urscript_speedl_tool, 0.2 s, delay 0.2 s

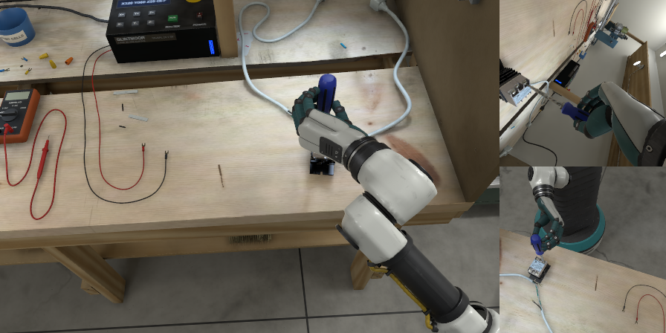R 95 562 468, 13 21 97, -99 7 12, 21, tips 15 27 124, 21 63 126, 3 63 126, -12 63 121, -27 59 109. Camera 770, -5 85 53, 100 6 0

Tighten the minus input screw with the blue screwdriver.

speedl(in_tool([-0.002, 0.013, 0.007, 1.16, 0.07, 0.23]), a=5)
rq_move(238)
set_thumb([0.000, 0.000, 0.000])
set_index([0.000, 0.000, 0.000])
set_middle([0.000, 0.000, 0.000])
set_ring([0.000, 0.000, 0.000])
set_little([0.000, 0.000, 0.000])
